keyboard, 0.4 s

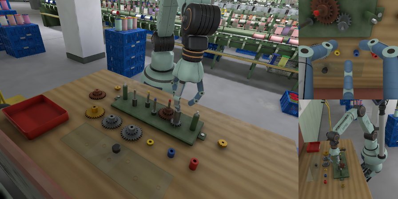R 135 294 446, 0 100 -1, 46 -1 -89, 44, tips 0 -30 147, 26 16 146, -26 15 146. Base. Camera 446, 4 55 83, 100 -8 0

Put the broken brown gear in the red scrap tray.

> a18 f19 w71
